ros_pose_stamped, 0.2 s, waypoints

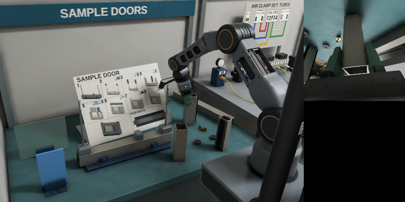R 569 -17 895, -11 -25 -96, 92 -40 0, 44. Base. Camera -373 703 1453, 78 -44 -44, -48 -88 3
pose: {position: {x: 0.5689, y: -0.0173, z: 0.8946}, orientation: {x: 0.829, y: 0.542, z: -0.118, w: 0.075}}
gripper: {position: 0.0438}
base: {forward: 0.0000, left: 0.0000, turn_left: 0.000}

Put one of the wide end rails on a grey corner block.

pose: {position: {x: 0.5689, y: -0.0173, z: 0.9251}, orientation: {x: 0.829, y: 0.542, z: -0.117, w: 0.076}}
gripper: {position: 0.0279}
